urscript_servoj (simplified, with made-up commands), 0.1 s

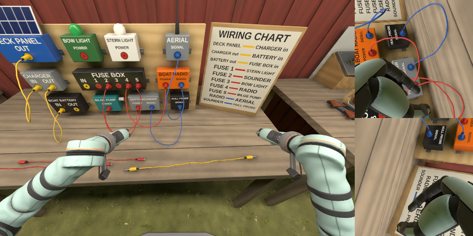R joints 11 32 14 134 59 -98 -15, 468 -352 152, 50 -50 -71, 70 71 0, 12, tips 13 23 105, 13 56 105, 6 37 62. L joints 28 47 -23 140 49 -108 27, 465 232 152, 50 50 -71, -71 71 0, 11, tips 13 -23 104, 13 -56 106, 5 -37 62. Torso joints 233. Base. Head 0 36. Camera 157 4 561, 72 0 -70, 0 -100 0
right: servoj([0.1946, 0.5664, 0.2388, 2.3398, 1.0349, -1.7081, -0.2598])
right: rq_move(218)
right: set_thumb([0.013, 0.023, 0.105])
right: set_index([0.013, 0.056, 0.105])
right: set_middle([0.006, 0.037, 0.062])
left: servoj([0.4889, 0.8196, -0.4024, 2.4420, 0.8520, -1.8791, 0.4722])
left: rq_move(220)
left: set_thumb([0.013, -0.023, 0.104])
left: set_index([0.013, -0.056, 0.106])
left: set_middle([0.005, -0.037, 0.062])
set_torso([0.233])
set_base([0.000, 0.000, 0.0000])
set_head([-0.0024, 0.6306])

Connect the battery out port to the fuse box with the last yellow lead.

right: servoj([0.2018, 0.5647, 0.2318, 2.3299, 1.0296, -1.7072, -0.2612])
right: rq_move(219)
right: set_thumb([0.014, 0.023, 0.105])
right: set_index([0.013, 0.057, 0.105])
left: servoj([0.4903, 0.8207, -0.4028, 2.4303, 0.8496, -1.8663, 0.4648])
left: rq_move(221)
left: set_middle([0.005, -0.037, 0.063])
set_base([-0.052, -0.003, 0.0032])
set_head([-0.0046, 0.6284])
